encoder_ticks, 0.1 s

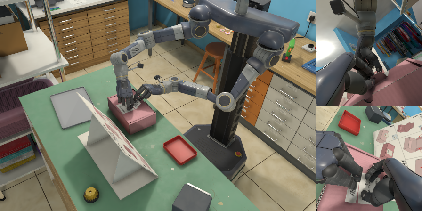R joints 39 77 -72 56 96 -70 -48, 627 -212 89, 0 0 -100, 52 85 0, 28, tips 15 25 124, 24 68 125, 6 67 125, -10 40 66, -22 39 60. L joints -19 48 -72 63 -53 -65 99, 579 -206 95, 83 -19 -53, -52 12 -85, 0, tips 15 -41 124, 23 -51 125, 7 -51 125, -10 -42 56, -22 -42 51. Torso joints 570. Base. Camera 1341 625 1068, -56 -49 -67, -68 73 3
2489,2921,1225,2688,3137,1247,1505,28,15,25,124,24,68,125,6,67,125,-10,40,66,-22,39,60,1837,2599,1226,2760,1446,1311,3177,0,15,-41,124,23,-51,125,7,-51,125,-10,-42,56,-22,-42,51,570,0,0,2048

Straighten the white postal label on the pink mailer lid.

2485,2912,1222,2680,3133,1252,1498,28,15,25,124,23,68,125,6,68,125,-10,40,66,-21,39,59,1835,2600,1227,2758,1446,1312,3178,0,16,-54,119,21,-43,122,6,-43,121,-11,-42,56,-22,-42,51,569,0,0,2048
